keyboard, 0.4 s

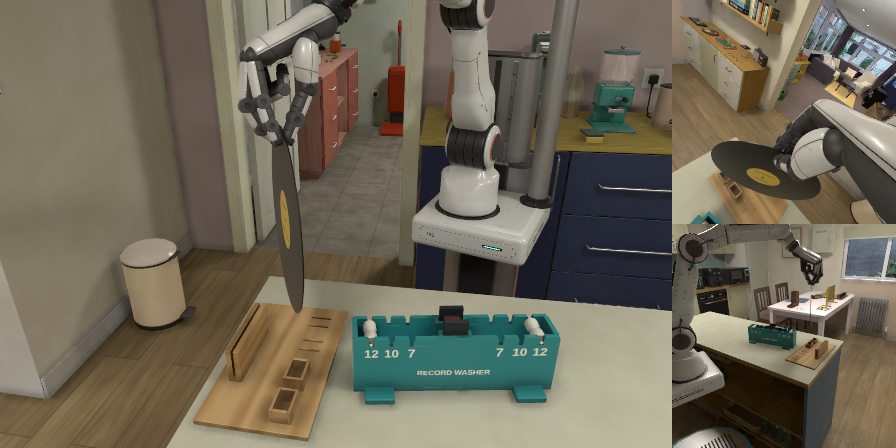R -88 213 781, -3 98 -22, -98 -7 -20, 0, tips 21 57 176, 33 74 178, 9 75 178, -14 60 80, -31 59 72. Base. Camera 1491, -1 43 90, 100 2 0

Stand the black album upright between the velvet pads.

> d54 r22 s8 q17
